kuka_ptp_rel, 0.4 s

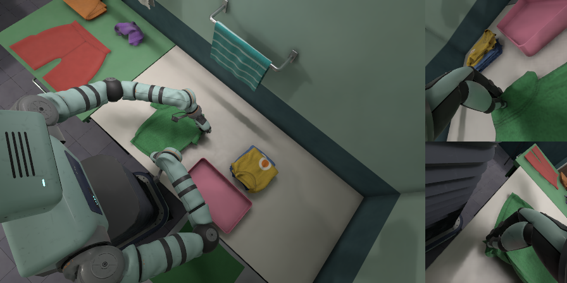R joints 65 31 -74 110 93 -78 6, 317 20 36, -1 -22 -98, -27 94 -21, 0, tips 12 34 105, 18 40 105, 3 40 106. L joints 52 31 -40 80 87 -67 -10, 559 55 48, 5 -9 -100, -41 91 -10, 0, tips 12 -30 105, 18 -42 105, 3 -42 106. Torso joints 226. Base. Camera 323 -230 1037, 24 22 -95, 85 -52 10

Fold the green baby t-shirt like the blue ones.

R: PTP_REL {A1 6.36, A2 -5.83, A3 -4.70, A4 -2.34, A5 0.52, A6 -6.40, A7 9.63}
L: PTP_REL {A1 -7.33, A2 4.61, A3 6.53, A4 4.87, A5 8.14, A6 4.14, A7 -12.04}
